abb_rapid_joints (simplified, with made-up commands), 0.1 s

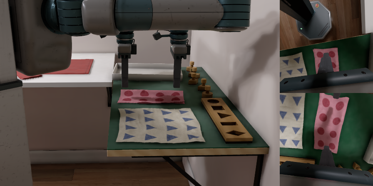R joints 94 53 -102 123 -94 81 -67, 502 -259 58, 1 0 -100, 67 75 1, 0. L joints 90 -3 -97 118 -93 84 -101, 353 -119 57, -1 0 -100, 67 74 0, 0. Torso joints 624. Base. Camera -463 -1085 466, 64 69 -33, 73 -68 1
T_ROB_R: MoveAbsJ [94.0,52.6,-102.1,123.3,-93.6,81.0,-67.4], v10, fine, tool0;
T_ROB_R: g_MoveTo 0.0;
T_ROB_L: MoveAbsJ [89.7,-2.7,-96.6,118.2,-93.4,84.1,-101.1], v10, fine, tool0;
T_ROB_L: g_MoveTo 0.0;
Set_torso [623.7];
Set_base [0.0,0.0,0.0];

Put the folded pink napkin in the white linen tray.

T_ROB_R: MoveAbsJ [93.9,47.8,-101.1,119.2,-92.4,81.3,-66.8], v200, fine, tool0;
T_ROB_R: g_MoveTo 1.3;
T_ROB_L: MoveAbsJ [90.2,1.2,-96.5,118.9,-92.9,84.1,-104.4], v200, fine, tool0;
T_ROB_L: g_MoveTo 0.1;
